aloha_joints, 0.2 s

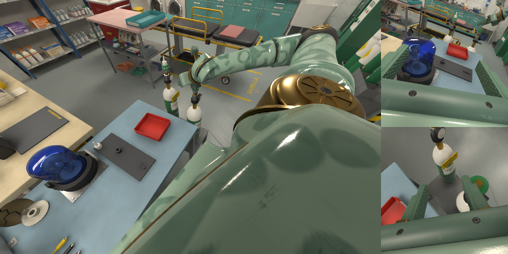R joints 97 91 -111 132 49 -75 -75, 434 -449 208, 68 -30 -67, -40 -92 1, 55. L joints -2 50 5 107 149 -67 124, 425 266 239, 41 -91 -7, -91 -42 4, 110. Torso joints 407. Base. Camera 89 -57 573, 36 -45 -82, -78 -63 0
[-0.040, 0.878, 0.092, 1.875, 2.596, -1.161, 2.156, 1.00, 1.692, 1.593, -1.931, 2.311, 0.860, -1.313, -1.315, 0.50, 0.407, 0.000, 0.000, 0.000]

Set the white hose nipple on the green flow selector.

[-0.039, 0.878, 0.091, 1.873, 2.597, -1.162, 2.156, 1.00, 1.691, 1.424, -1.916, 2.318, 0.929, -1.378, -1.269, 0.50, 0.407, 0.000, 0.000, 0.000]
